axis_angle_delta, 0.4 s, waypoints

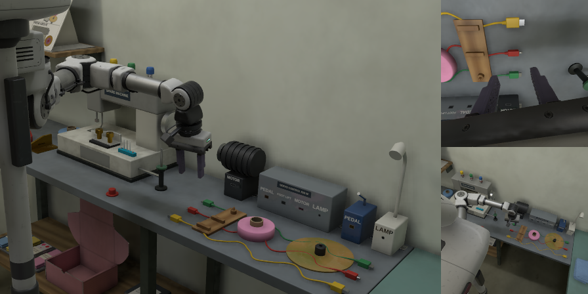R 643 -168 134, 15 3 -99, -20 98 0, 49. Base. Camera -464 -1099 708, 75 57 -33, 61 -79 5

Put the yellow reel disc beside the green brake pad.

position: 1.1 -16.4 -0.4; rotation: 0.22 -0.94 0.24 5.6
